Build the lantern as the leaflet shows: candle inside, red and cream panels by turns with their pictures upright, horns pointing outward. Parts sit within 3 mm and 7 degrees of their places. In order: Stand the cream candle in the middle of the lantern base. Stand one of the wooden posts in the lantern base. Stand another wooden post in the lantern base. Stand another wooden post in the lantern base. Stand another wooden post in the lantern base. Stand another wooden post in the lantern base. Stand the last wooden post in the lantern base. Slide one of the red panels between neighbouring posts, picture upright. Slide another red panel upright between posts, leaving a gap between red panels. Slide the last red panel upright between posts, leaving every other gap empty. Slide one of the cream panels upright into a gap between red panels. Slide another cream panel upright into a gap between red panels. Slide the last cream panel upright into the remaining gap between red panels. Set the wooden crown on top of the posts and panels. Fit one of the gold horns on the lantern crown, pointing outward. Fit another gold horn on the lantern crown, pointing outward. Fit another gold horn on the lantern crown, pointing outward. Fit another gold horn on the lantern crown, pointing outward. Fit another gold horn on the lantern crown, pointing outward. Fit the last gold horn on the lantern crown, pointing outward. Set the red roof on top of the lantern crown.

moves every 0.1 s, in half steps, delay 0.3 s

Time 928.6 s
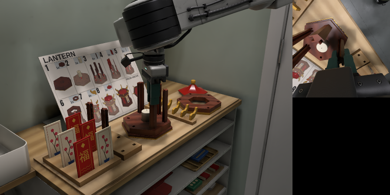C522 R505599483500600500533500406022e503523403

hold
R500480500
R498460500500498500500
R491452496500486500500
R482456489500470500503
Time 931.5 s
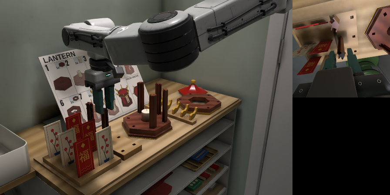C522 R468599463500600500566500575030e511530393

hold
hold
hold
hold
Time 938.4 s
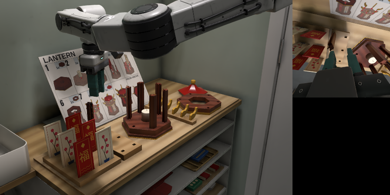C522 R458590477500600500544500590030e502527408

R495510493498516500500
hold
hold
hold
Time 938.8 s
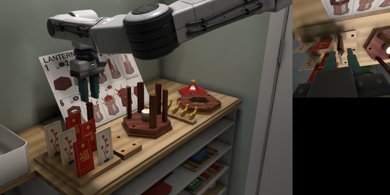C522 R454593474500600500566500575030e502527407

R500518500
R500536500e503512504
R500542502
R500534500500500500470
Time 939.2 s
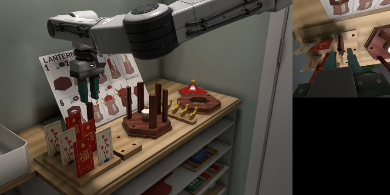C522 R454594474500600500566501575030e502528407

R500522500
R500510500
hold
hold
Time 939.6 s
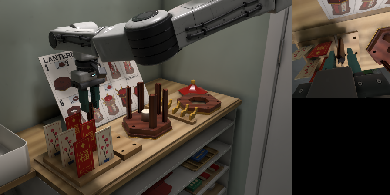C522 R454602474500600500566500575030e503531409

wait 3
R500496500
R500482500
R502468500
R504462499500506500500
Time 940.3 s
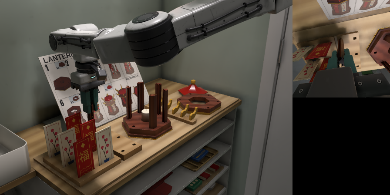C522 R454602474500600500566500575017e503531409

R507464503500516500500
R513472504500534500500
R520480507500552500500e497482492
R526486509500568498500e499484492
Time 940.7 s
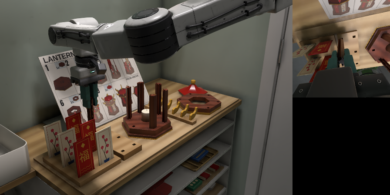C522 R455595474500600500569501573017e502528407

R530488511500580498500e499484492
R532490510502584500500e499484492
R532492510500584500500
R532492510500586500500
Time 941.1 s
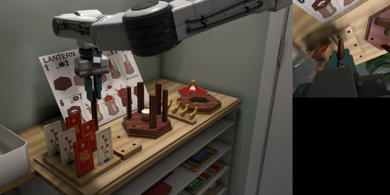C522 R459591476500600500592500538017e502525406

R532494510500586500500
R534496510500584500500e499486494
R534496510500586500500e497482496
R533496512500586500500e498486498
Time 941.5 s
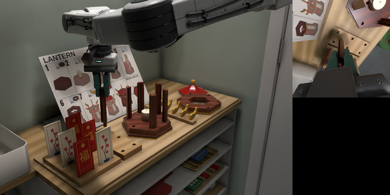C522 R466590478500600500597500475017e502522404

R532498510500586498500e498490500
R533498512500586498500e496490503
R532498510500584500500e496490503
R532500510500584500500e498492500
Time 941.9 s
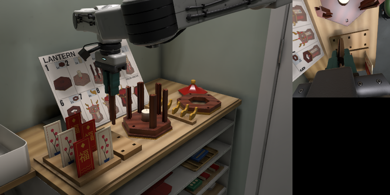C522 R473589481500600500563500422017e501519404

R532500510502586500500e498488500
R532502510502586500500
R530504511500582500500
R526504509500572500500
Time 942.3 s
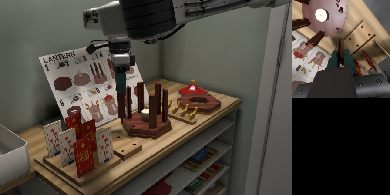C522 R480589483500600500504500400017e501517404

R521506506500558500500
R517508505500542500500
R511510504500528500500
R507506503500514500500
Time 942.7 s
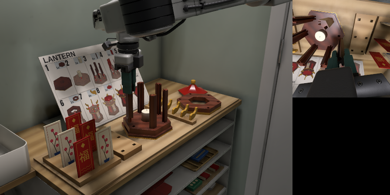C522 R486590485500600500450500414017e500516405

hold
R500500500
R500500500500500500500
hold
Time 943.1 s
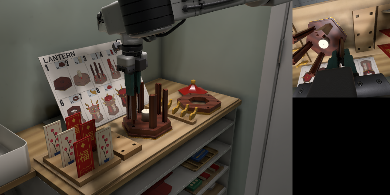C522 R488592486500600500435500424017e500517406

R502504500
R502508498
R500512498
R500514500
R502518502
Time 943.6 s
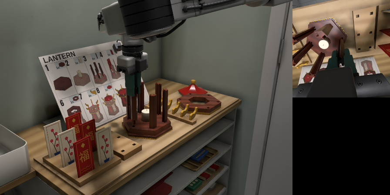C522 R488593486500600500435500424017e500517406

R502520500
R500518500e499502504
R500516500e499502504
hold
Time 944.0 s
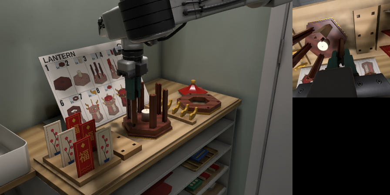C522 R488597486500600500435500424017e500520406

hold
hold
R500500500500500500510
hold
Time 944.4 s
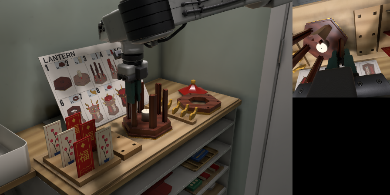C522 R488599486500600500435500424017e500520407

hold
hold
hold
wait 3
R502482500
